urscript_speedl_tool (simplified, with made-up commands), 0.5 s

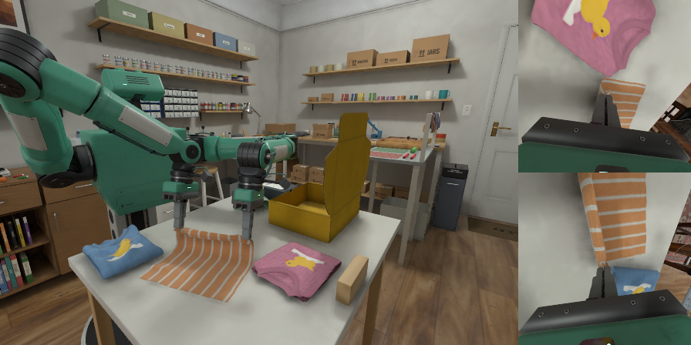R -232 317 647, -8 97 -25, -29 -26 -92, 2. L -33 317 582, -8 97 -24, -29 -25 -92, 2. Base. Camera 401, 0 25 97, 100 0 0

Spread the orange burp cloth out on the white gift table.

right: speedl(in_tool([0.001, -0.079, 0.038, -0.13, 0.00, 0.00]), a=5)
right: rq_move(250)
left: speedl(in_tool([0.000, -0.080, 0.038, -0.12, -0.01, 0.01]), a=5)
left: rq_move(252)
set_base([0.000, 0.000, 0.000])
